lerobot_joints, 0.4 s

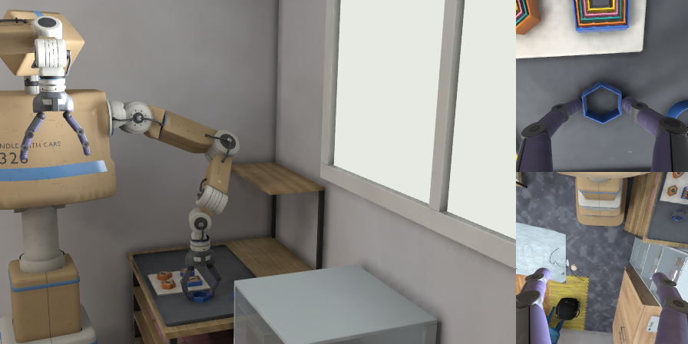R joints 145 -16 -98 72 -84 57 88, 284 25 513, 0 0 -100, 0 100 0, 126, tips 0 -74 146, 0 74 147. L joints 6 73 -55 109 -47 -31 11, 167 438 22, 0 0 -100, 10 100 0, 50, tips 0 33 146, 0 -33 147. Torso joints 592. Base. Camera 1780 -155 781, -88 43 -21, 43 90 1
{"right_j1.pos": 144.9, "right_j2.pos": -16.2, "right_j3.pos": -97.9, "right_j4.pos": 72.4, "right_j5.pos": -84.2, "right_j6.pos": 56.9, "right_j7.pos": 87.9, "right_grip.pos": 100, "right_thumb_x.pos": 0.0, "right_thumb_y.pos": -74.4, "right_thumb_z.pos": 146.1, "right_index_x.pos": 0.0, "right_index_y.pos": 73.6, "right_index_z.pos": 146.7, "left_j1.pos": 6.1, "left_j2.pos": 72.9, "left_j3.pos": -54.7, "left_j4.pos": 108.9, "left_j5.pos": -47.3, "left_j6.pos": -30.9, "left_j7.pos": 10.7, "left_grip.pos": 40, "left_thumb_x.pos": 0.0, "left_thumb_y.pos": 33.1, "left_thumb_z.pos": 146.2, "left_index_x.pos": 0.0, "left_index_y.pos": -33.4, "left_index_z.pos": 146.9, "t1.pos": 592.4, "forward.pos": 0.0, "left.pos": 0.0, "turn_left.pos": 0.0}

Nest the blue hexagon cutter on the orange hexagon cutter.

{"right_j1.pos": 144.9, "right_j2.pos": -16.2, "right_j3.pos": -97.9, "right_j4.pos": 72.4, "right_j5.pos": -84.2, "right_j6.pos": 56.9, "right_j7.pos": 87.9, "right_grip.pos": 100, "right_thumb_x.pos": 0.0, "right_thumb_y.pos": -74.4, "right_thumb_z.pos": 146.1, "right_index_x.pos": 0.0, "right_index_y.pos": 73.6, "right_index_z.pos": 146.8, "left_j1.pos": 6.2, "left_j2.pos": 73.7, "left_j3.pos": -54.4, "left_j4.pos": 110.2, "left_j5.pos": -47.9, "left_j6.pos": -31.0, "left_j7.pos": 11.7, "left_grip.pos": 23, "left_thumb_x.pos": 0.0, "left_thumb_y.pos": 23.0, "left_thumb_z.pos": 144.0, "left_index_x.pos": 0.0, "left_index_y.pos": -19.2, "left_index_z.pos": 143.7, "t1.pos": 592.4, "forward.pos": 0.0, "left.pos": 0.2, "turn_left.pos": 0.0}
